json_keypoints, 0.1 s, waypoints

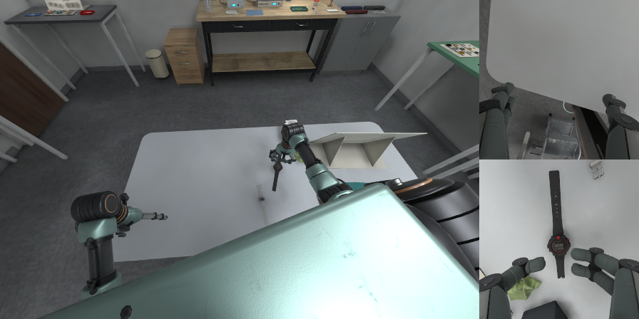R 473 -390 89, 0 0 -100, 59 81 0, 33, tips 0 -27 130, 12 23 131, -12 23 131. L 353 276 184, 0 0 -100, 0 -100 0, 126, tips 0 75 145, 12 -74 147, -12 -74 147. Base. Head -20 57. Camera 118 -24 824, 51 -18 -84, -34 -94 0
{"right": {"points": [472.8, -390.3, 208.5, 457.2, -411.5, 88.5, 488.4, -368.6, 88.5], "thumb": [0.0, -26.8, 130.2], "index": [11.5, 23.2, 130.7], "middle": [-11.5, 23.4, 130.5]}, "left": {"points": [353.3, 275.6, 303.5, 353.1, 202.5, 183.6, 353.0, 348.6, 183.5], "thumb": [0.0, 75.1, 145.4], "index": [11.5, -74.1, 146.5], "middle": [-11.5, -74.1, 146.5]}, "base": [0.0, 0.0, 0.000], "head": [-0.349, 1.001]}

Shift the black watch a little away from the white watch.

{"right": {"points": [463.7, -386.7, 178.2, 448.1, -407.6, 58.2, 478.4, -365.6, 58.1], "thumb": [0.0, -25.4, 129.2], "index": [11.5, 23.4, 130.9], "middle": [-11.5, 23.5, 130.8]}, "left": {"points": [352.5, 275.2, 304.0, 352.4, 202.1, 184.1, 352.4, 348.2, 184.0]}, "base": [-0.5, 0.5, 0.000], "head": [-0.356, 1.001]}
